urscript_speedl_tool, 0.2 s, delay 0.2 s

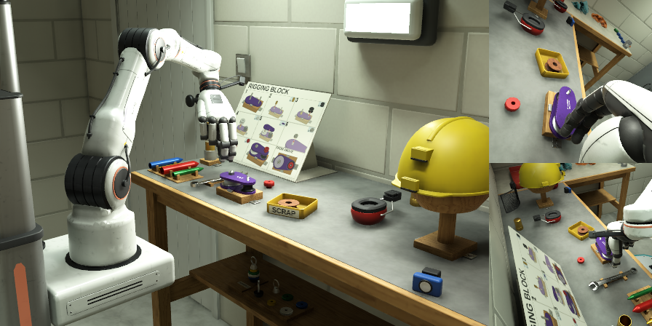R -66 431 1699, 0 100 -1, 27 -1 -96, 44, tips 21 31 177, 34 96 178, 9 97 178, -14 57 94, -30 55 84. Base. Camera 533, 0 26 96, 100 1 0

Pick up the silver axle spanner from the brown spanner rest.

speedl(in_tool([0.010, -0.052, 0.005, 0.02, 0.01, -0.54]), a=5)
rq_move(189)
set_thumb([0.001, -0.004, 0.004])
set_index([0.000, 0.012, 0.006])
set_middle([0.000, 0.012, 0.006])
set_ring([-0.002, 0.000, 0.009])
set_little([-0.003, 0.000, 0.003])
set_base([0.000, 0.000, 0.00])
